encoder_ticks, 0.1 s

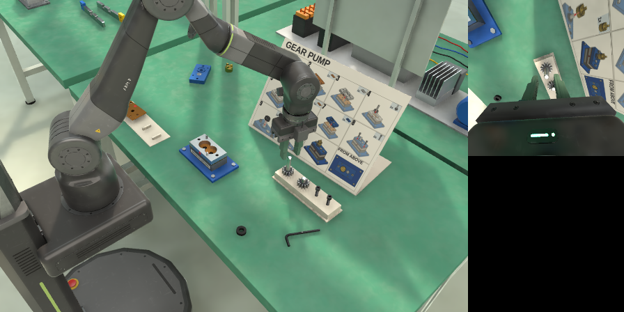R joints 24 43 78 0 59 80, 526 -279 106, 0 0 -100, 97 -25 0, 32. Torso joints 477. Base. Camera -110 -808 879, 46 55 -70, 78 -63 1
2322,2533,2938,2051,2721,2963,32,477,0,0,2048

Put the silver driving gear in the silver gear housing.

2321,2555,2946,2051,2691,2964,32,477,0,0,2048
